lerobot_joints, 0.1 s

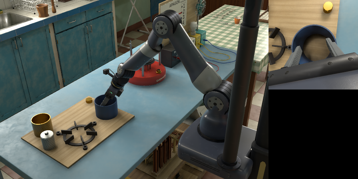R joints -5 47 89 34 15 133, 632 79 90, 51 19 -84, 35 -94 0, 71. Torso joints 535. Base. Camera -332 1063 970, 53 -67 -51, -80 -60 -4
{"j1.pos": -4.6, "j2.pos": 47.0, "j3.pos": 88.6, "j4.pos": 34.2, "j5.pos": 15.2, "j6.pos": 133.4, "grip.pos": 65, "t1.pos": 535.4, "forward.pos": 0.0, "left.pos": 0.0, "turn_left.pos": 0.0}

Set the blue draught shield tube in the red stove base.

{"j1.pos": -4.7, "j2.pos": 47.4, "j3.pos": 88.5, "j4.pos": 34.6, "j5.pos": 14.9, "j6.pos": 133.2, "grip.pos": 65, "t1.pos": 535.5, "forward.pos": 0.1, "left.pos": -0.1, "turn_left.pos": 0.0}
